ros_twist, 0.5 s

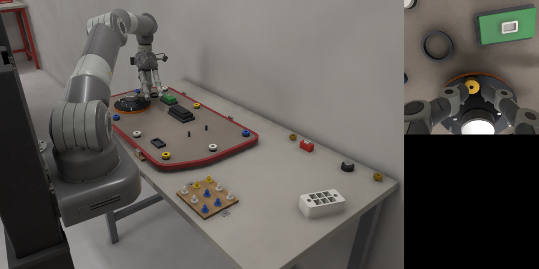R 453 625 945, -9 -1 -100, -9 -100 2, 17, tips 0 -16 176, 30 122 159, 0 24 182, -30 123 158. Base. Camera -54 -757 1516, 43 76 -48, 86 -51 -2

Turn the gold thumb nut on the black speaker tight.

twist: {linear: {x: 0.000, y: 0.000, z: 0.000}, angular: {x: 0.17, y: 0.03, z: 1.88}}
gripper: {position: 0.006}
thumb: {thumb_x: 0.000, thumb_y: 0.000, thumb_z: 0.000}
index: {index_x: 0.000, index_y: 0.000, index_z: 0.000}
middle: {middle_x: 0.000, middle_y: -0.017, middle_z: -0.005}
ring: {ring_x: 0.000, ring_y: 0.000, ring_z: 0.000}
cmd_vel: {linear: {x: 0.000, y: 0.000}, angular: {z: 0.000}}
